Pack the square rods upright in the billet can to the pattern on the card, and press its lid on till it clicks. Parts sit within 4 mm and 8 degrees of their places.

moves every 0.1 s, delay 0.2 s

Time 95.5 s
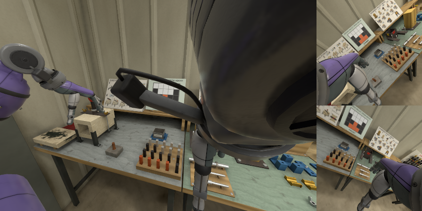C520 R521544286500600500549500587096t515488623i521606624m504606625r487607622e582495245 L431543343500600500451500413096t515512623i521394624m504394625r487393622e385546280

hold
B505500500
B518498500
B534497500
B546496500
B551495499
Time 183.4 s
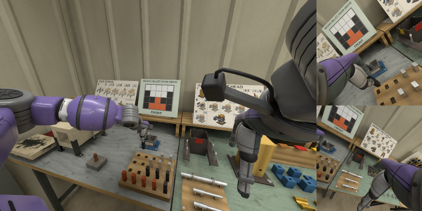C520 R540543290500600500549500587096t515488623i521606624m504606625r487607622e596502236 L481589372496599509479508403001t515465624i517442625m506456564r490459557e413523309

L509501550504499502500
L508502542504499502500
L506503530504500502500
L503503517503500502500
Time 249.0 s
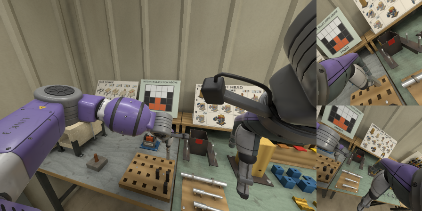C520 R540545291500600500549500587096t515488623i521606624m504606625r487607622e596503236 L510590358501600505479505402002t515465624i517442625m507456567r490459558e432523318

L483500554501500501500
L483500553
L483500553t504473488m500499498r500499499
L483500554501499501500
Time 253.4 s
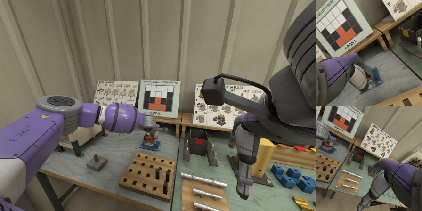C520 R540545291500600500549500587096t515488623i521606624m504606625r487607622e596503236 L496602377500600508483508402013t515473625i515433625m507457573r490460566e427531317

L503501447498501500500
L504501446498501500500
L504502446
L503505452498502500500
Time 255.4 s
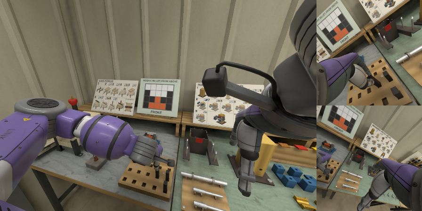C520 R540543290500600500549500587096t515488623i521606624m504606625r487607622e596502236 L498600339501600505479505402001t515465624i516441625m506456570r490460562e420530314

L498468531503500500500
L496483545504500500500m500500497r500499497
L496494554504499500500e502502502
L496500556504499500500t504472488m500500497r500499498e505505504
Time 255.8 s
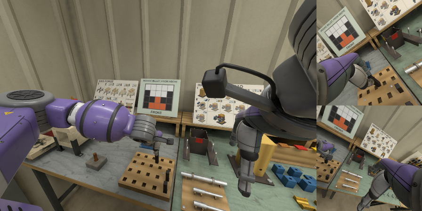C520 R540543290500600500549500587096t515488623i521606624m504606625r487607622e596502236 L498588351501600508479508402001t515465624i516441625m507456567r490459559e418525312

L496501557504499499500
L496501556504500499500m500499498r500499498
L496499556504500500500
L496500555504500500500
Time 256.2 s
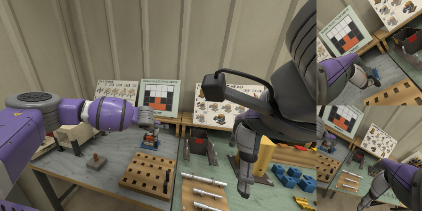C520 R540544290500600500549500587096t515488623i521606624m504606625r487607622e596503236 L496588374502599512480513403001t515465624i516441625m507456564r490458557e422527314

L496502552505499500500
L496504540505499500500
L498504525504499500500
L499502512
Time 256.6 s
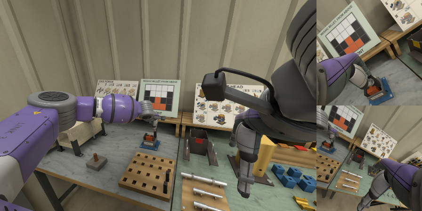C520 R540544290500600500549500587096t515488623i521606624m504606625r487607622e596503236 L494589395501598518481518403002t515465624i516441625m507455564r490458556e430528318

hold
hold
hold
L500508499501501500500
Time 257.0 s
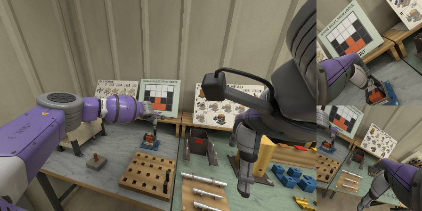C520 R540544291500600500549500587096t515488623i521606624m504606625r487607622e596503236 L494589398501598520482519404002t515465624i516441625m507455564r490458556e432529318

L500515499502502501500
L496517501502501502500
L493515502e499510501
L493516502
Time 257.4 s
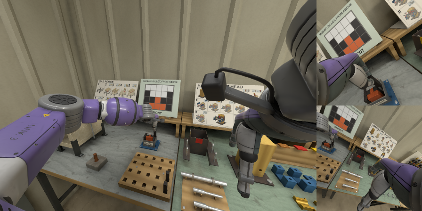C520 R540544291500600500549500587096t515488623i521606624m504606625r487607622e596503236 L493594398500598521480521404002t515465624i516441625m507455564r490458556e431531318

L497519501
L502522500501500502500
L504525499501499505500
L501519501500500500500
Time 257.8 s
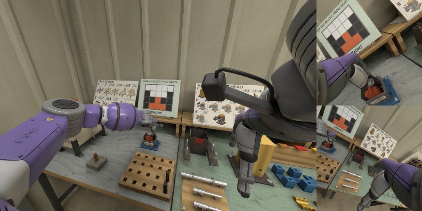C520 R540544291500600500549500587096t515488623i521606624m504606625r487607622e596503236 L492602399499598522480521404002t515465624i516441625m507455564r490458556e432535319

L498514501498501494500t503479492i503520492m500500499
L497509501498501494500t501493498i501507498
L498505501t500501500i500499500m500500501
L499502500500500499500t500501500i500499500m500500501
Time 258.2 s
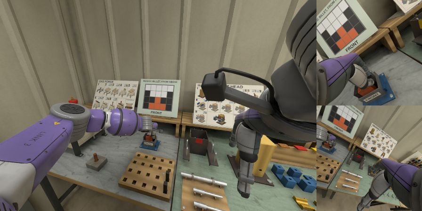C520 R540544291500600500549500587096t515488623i521606624m504606625r487607622e596503236 L492609399502598521480521404002t515465624i516440625m507455563r490458556e433538319

Lt500502500i500499500
L500501500i500499500
Lt499502500
L500498500i500499499
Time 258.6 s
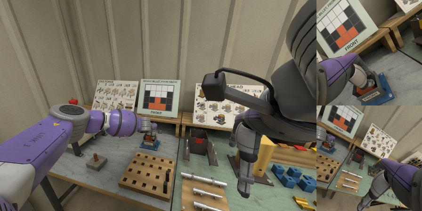C520 R540544291500600500549500587096t515488623i521606624m504606625r487607622e596503236 L492609399503598521480521404006t516467624i515438626m507455564r490458556e433539319

L500491500
L501483497t499503500i500498500
L504480485499500500500t499506500i499497501m500502503r500501504
L508483469497500501500t500505500m500500504r500502506
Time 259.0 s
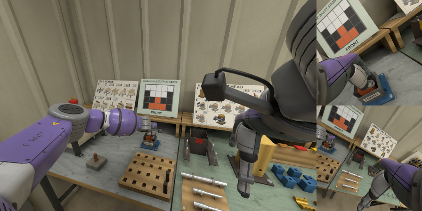C520 R540544291500600500549500587096t515488623i521606624m504606625r487607622e596503236 L492606399503598521480521404008t515469624i516437625m507455564r490458556e432537319

L512491458497501501500i500498500m500500505r500502508
L514497453497501500500t501500500m500500503
L515500450496500500500r500500504
L515500450496500501500m499500502
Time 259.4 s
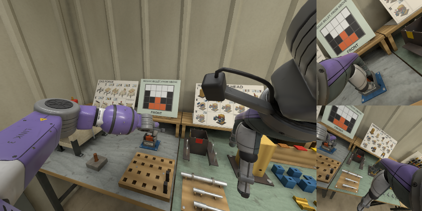C520 R540544291500600500549500587096t515488623i521606624m504606625r487607622e596503236 L496601383503598517479518404014t515473624i515434625m507456569r490460563e427533317

L515501450496500501500r500500502
L515500450496500501500m500500502
L515500450496500501500m500500502
L515501450496500500500m500500502
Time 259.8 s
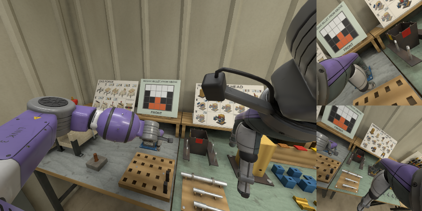C520 R540544291500600500549500587096t515488623i521606624m504606625r487607622e596503236 L503601362502599513480513403013t515473624i515433625m506456571r490460566e426531317

L515502450496501500500m500500502
L513503454496501501500m500500502
L510508466496500501500m500500502
L507514479496500501500e510509504
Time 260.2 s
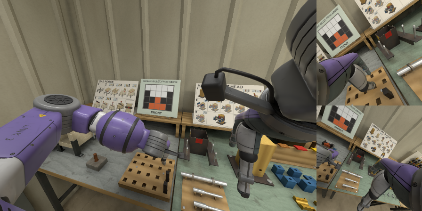C520 R540544291500600500549500587096t515488623i521606624m504606625r487607622e596503236 L508602341502600508479508403013t515473624i515433625m506457573r490460566e431530318

L503518491e505511503
L501517498t500497500i500502500
L500512500t500495500i500504500
L500507500i500504500
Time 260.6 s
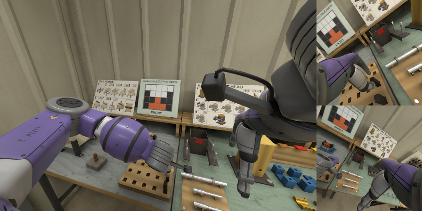C520 R540544290500600500549500587096t515488623i521606624m504606625r487607622e596503236 L510608336501600504479504402012t515472624i516434625m506457574r490460566e434534320

Lt500496500i500505500
Lt500496500i500505500
Lt499496500i500505500
Lt500499500i500502500
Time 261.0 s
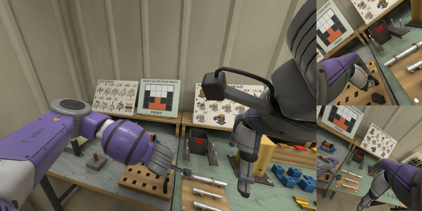C520 R540543291500600500549500587096t515488623i521606624m504606625r487607622e596503236 L510610336501600504479504402005t515467624i516439626m506457574r490460566e435534320

Lt501490496i502511496m500500498r500500498
Lt503479492i504521491m500500497r500500497
Lt503472488i505526487m500500497
L500498500m500500497r500500497
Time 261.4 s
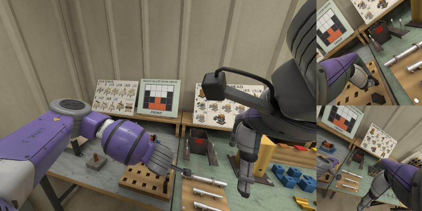C520 R540543291500600500549500587096t515488623i521606624m504606625r487607622e596503236 L510610336501600504479504402002t515466624i516441625m506456573r490460565e435534320

L500489500i504525488m500500497r500500497
L500478500m500500497
L500467500m500500497r500500497
L499461503
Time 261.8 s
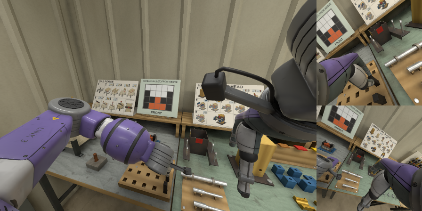C520 R540543290500600500549500587096t515488623i521606624m504606625r487607622e596503236 L510606335501600504479504402002t515466624i517442625m506456569r490460561e434532319

L496459514502500500500t504473488m500500497r500499497
L492466526503500500500
L487479540504499499500m500500497r500499498e481497493
L484492549504499499500e484507495
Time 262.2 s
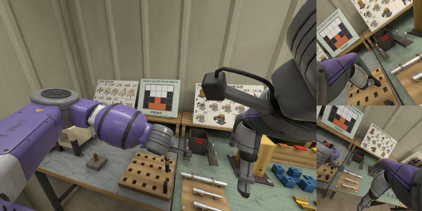C520 R540543291500600500549500587096t515488623i521606624m504606625r487607622e596503236 L508590341501600507479507402001t515465624i517442625m506456566r490459558e429525317

L482500552504499500500
L482500553504500500500m500499498r500499499
L483500552504500500500
L483500552505500499500
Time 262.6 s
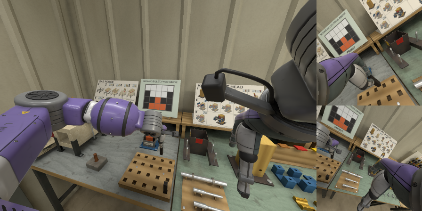C520 R540544291500600500549500587096t515488623i521606624m504606625r487607622e596503236 L502589362502599512480512403001t515465624i517442625m507456564r490458557e423527315

L483500552505499499500
L484501549505499500500
L487502540505499500500
L492504526504500500500
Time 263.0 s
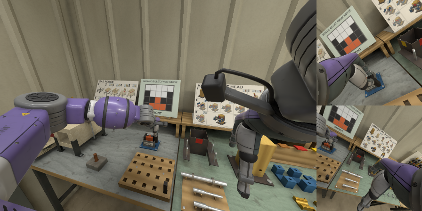C520 R540544291500600500549500587096t515488623i521606624m504606625r487607622e596503236 L494589384502598517481517403002t515465624i517442625m507455562r490458556e424528315

L496503513503500500500
hold
hold
hold
